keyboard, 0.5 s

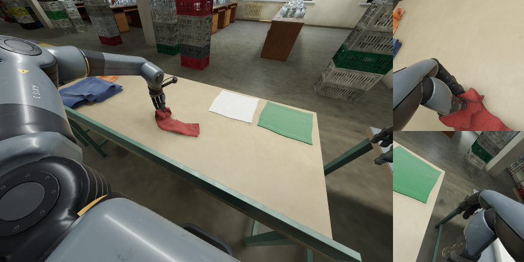R 528 315 210, 0 100 0, 69 0 72, 70, tips 17 4 123, 27 90 125, 6 90 124, -16 90 121. L -185 463 584, 14 96 -25, 45 -29 -84, 0, tips 16 -36 124, 24 -53 126, 6 -52 126, -13 -48 121. Base. Head 24 48. Camera 1314, 0 74 67, 100 0 0

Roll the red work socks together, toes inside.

L> d8 r4 s14 i11 q3 j6 x1
